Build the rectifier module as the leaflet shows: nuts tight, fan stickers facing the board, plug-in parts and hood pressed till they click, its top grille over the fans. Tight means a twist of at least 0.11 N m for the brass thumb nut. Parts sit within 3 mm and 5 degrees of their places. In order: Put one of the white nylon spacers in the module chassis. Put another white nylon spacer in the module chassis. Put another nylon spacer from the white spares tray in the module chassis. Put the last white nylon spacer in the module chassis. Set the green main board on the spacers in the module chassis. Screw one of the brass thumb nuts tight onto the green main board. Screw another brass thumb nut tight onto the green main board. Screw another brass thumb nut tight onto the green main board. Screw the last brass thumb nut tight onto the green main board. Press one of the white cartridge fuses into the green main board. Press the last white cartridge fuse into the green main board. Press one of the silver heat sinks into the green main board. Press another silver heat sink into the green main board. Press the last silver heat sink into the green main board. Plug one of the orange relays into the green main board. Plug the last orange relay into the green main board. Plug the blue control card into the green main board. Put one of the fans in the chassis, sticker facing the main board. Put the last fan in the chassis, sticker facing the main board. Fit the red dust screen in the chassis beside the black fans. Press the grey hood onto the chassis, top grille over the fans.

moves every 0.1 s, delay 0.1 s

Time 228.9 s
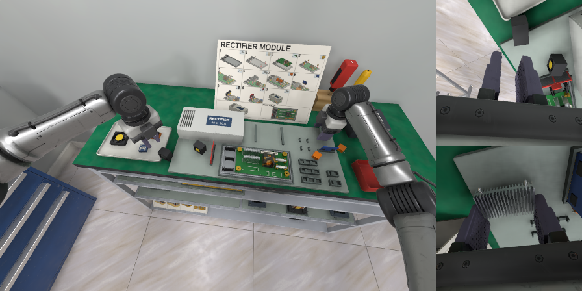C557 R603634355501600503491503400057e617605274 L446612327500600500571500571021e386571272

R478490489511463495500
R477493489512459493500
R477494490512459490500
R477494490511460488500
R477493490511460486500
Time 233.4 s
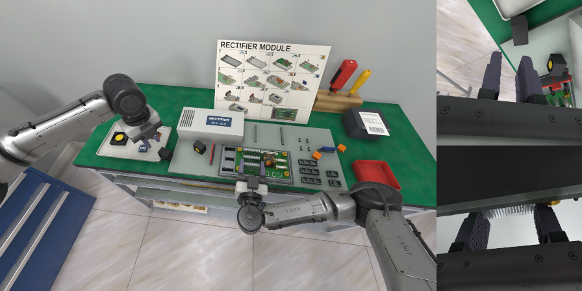C557 R528632318514500599401500514057e602616278 L446612327500600500571500571021e386571272

R500504501e501506495
Re501507495
hold
R500502501
R500501501e502505495
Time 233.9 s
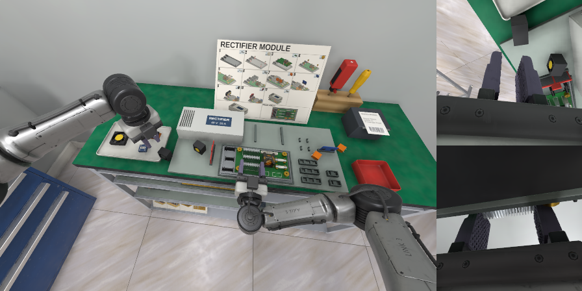C557 R528632318514499599401500514057e602618277 L446612327500600500571500571021e386571272

hold
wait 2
R500501501500500500514
R500501501500500500511
hold
hold
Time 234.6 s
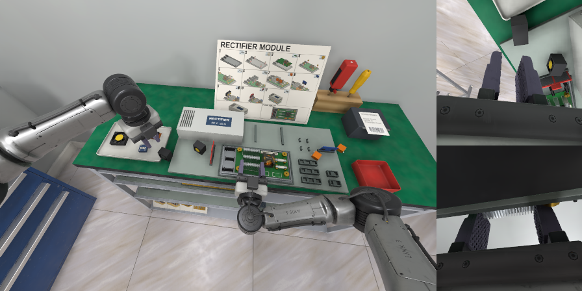C557 R528632318514499599401500514057e602619276 L446612327500600500571500571021e386571272

hold
hold
hold
hold
R500492500e502503497
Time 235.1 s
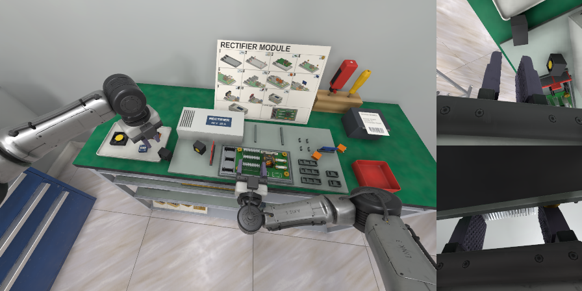C557 R528633318514499599401500514068e603619275 L446612327500600500571500571021e386571272

R500484500e503505495
R500482500e502501498
R500482500
R500472500500500500500e501496502
R501463500500500502475e502498500
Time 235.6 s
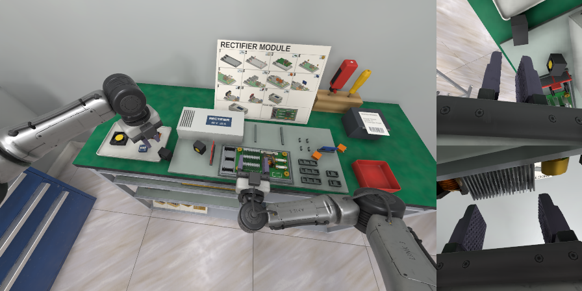C557 R528619318514500599401500514068e604619275 L446612327500600500571500571021e386571272

R506466501499500510500
R512474503497501519500
R520487505495502530500
R525499506495503539500
R528505506494506543500
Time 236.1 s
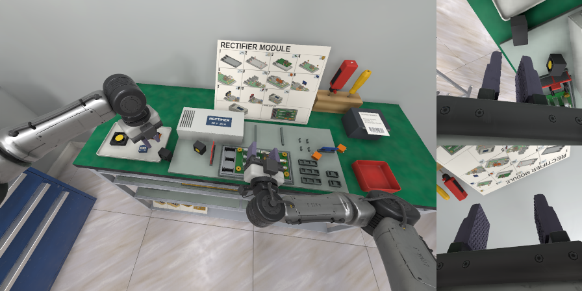C557 R536611320514513598411458518050e610620270 L446612327500600500571500571021e386571272

R528506506494508543500
R527505507494510543500
R527505507494512543500
R527505506493513542500e513505481
R527506505493515540500e511505482
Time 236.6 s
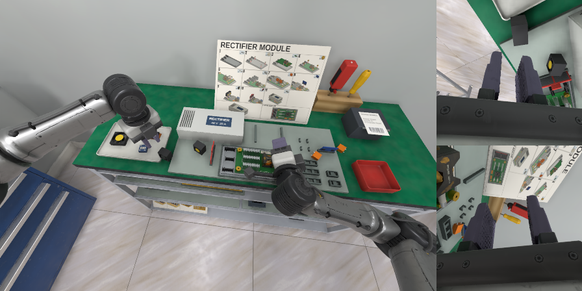C557 R553614324512538592482410540043e619624257 L446612327500600500571500571021e386571272

R527505506493518540500
R527505506493520539500
R527506506493521538500
R527506506493523537500
R527505506493525536500
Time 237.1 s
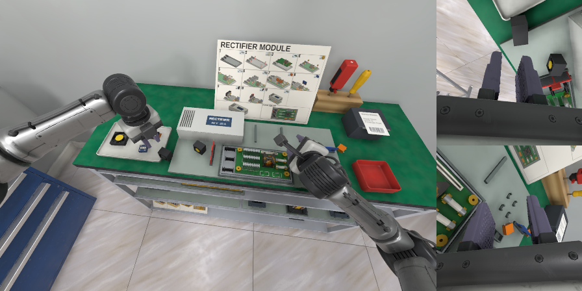C557 R567617327511557581554428543043e620630248 L446612327500600500571500571021e386571272

R527505506493526535500
R527505505493528533500
R527505505492529532500
R526505505492530530500
R527504505492532529500
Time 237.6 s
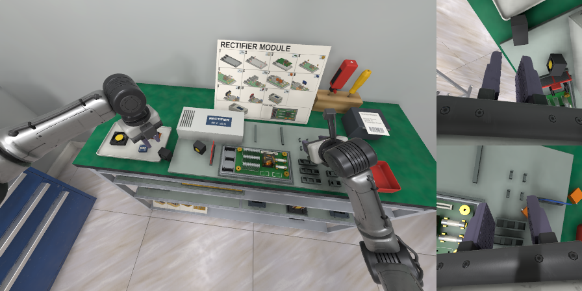C557 R582619330509575566598483505043e610639247 L446612327500600500571500571021e386571272

R527504506491534527500
R527505506491535526500
R526504505491536524500e489497515
R526504505491536523500e509487511
R528503505491538520500e519482509
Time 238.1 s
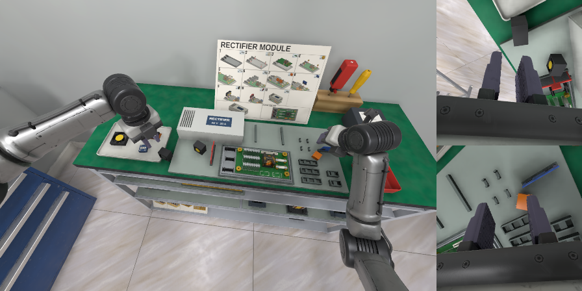C557 R598622333506589545572527436043e603639254 L446612327500600500571500571021e386571272

R529503505490539519500e524479507
R527503505490539517500e529475505
R527503505490540515500e529473503
R527503505490541514500e526472503
R527503504490542512500e523472504
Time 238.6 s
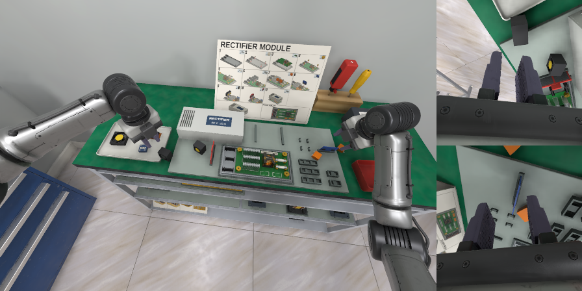C557 R613624336504597522498522402043e617626257 L446612327500600500571500571021e386571272

R527503504490542510500e520473505
R526504505489542508500e516473507
R526509505489541506500e509479508
R524516504490537503500e504486507
R513525502494523502500e505493499
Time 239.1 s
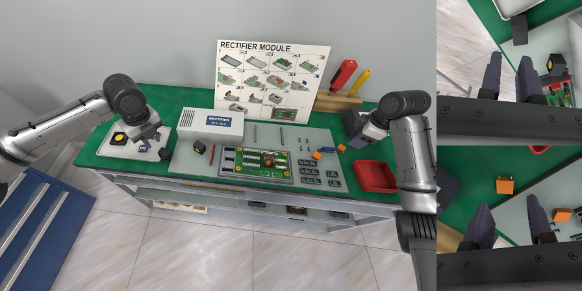C557 R626629338501600502434502425043e624613261 L446612327500600500571500571021e386571272

R504529500498509500500e508497492
R501521499e506500493
hold
hold
hold
